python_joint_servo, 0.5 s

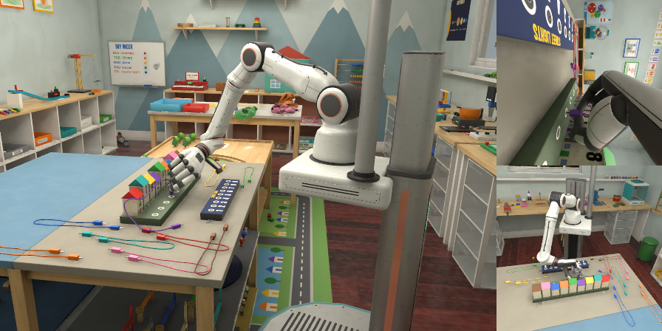R joints 14 63 89 -82 -94 -1, 642 123 814, 53 63 -57, -66 73 19, 0, tips 24 51 154, 26 80 157, 9 64 89, -15 61 79, -31 59 72. Torso joints 576. Base. Camera -274 1303 1338, 43 -86 -28, -89 -45 2
arm.servo_j([0.240, 1.093, 1.545, -1.430, -1.637, -0.015])
arm.gripper.move(0.000)
arm.move_thumb(0.024, 0.051, 0.154)
arm.move_index(0.026, 0.080, 0.157)
arm.move_middle(0.009, 0.064, 0.089)
arm.move_ring(-0.015, 0.061, 0.079)
arm.move_little(-0.031, 0.059, 0.072)
torso.move(0.576)
base.move(0.000, 0.000, 0.000)

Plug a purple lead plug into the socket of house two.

arm.servo_j([0.240, 1.096, 1.543, -1.430, -1.637, -0.014])
arm.move_thumb(0.025, 0.056, 0.153)
arm.move_index(0.027, 0.074, 0.155)
arm.move_ring(-0.015, 0.062, 0.079)
